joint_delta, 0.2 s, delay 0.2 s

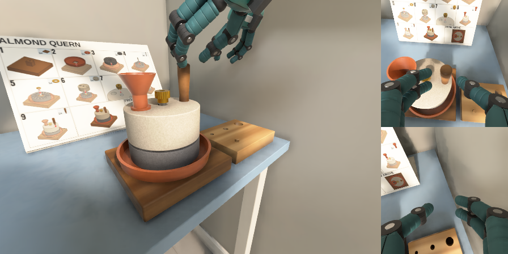R joints 113 40 -78 62 89 -55 106, 730 -17 1021, 51 35 -78, 55 -83 -1, 34, tips 0 -26 146, 12 24 146, -12 25 147. L joints 139 26 -104 99 -90 100 53, 491 48 1017, 47 57 -68, 77 -64 -1, 39, tips 0 29 146, 12 -28 147, -12 -27 147. Torso joints 433. Base. Head 8 22. Camera 195 13 1006, 92 13 -37, 14 -99 0

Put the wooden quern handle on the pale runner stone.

R502501500502500499501501t500499500i500500500m500500500 L574474519561594507572531t500516500i500485500m500485500 T499 B500500500
